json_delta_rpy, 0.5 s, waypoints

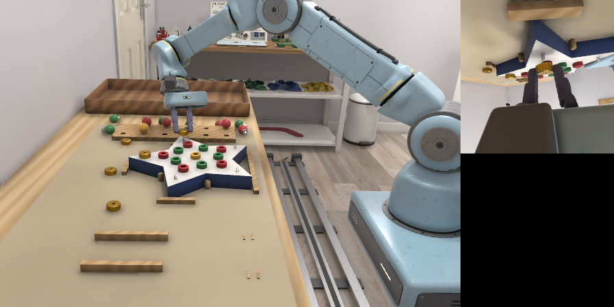R 585 -241 841, -14 56 -81, -97 -23 0, 23. Base. Camera 497 737 1181, -4 -92 -38, -100 3 3

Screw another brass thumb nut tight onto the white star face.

{"arm": {"position": {"x": -1.3, "y": -0.5, "z": -3.3}, "rotation": {"roll": -0.3, "pitch": 0.2, "yaw": 0.8}, "grip": 0.01}}
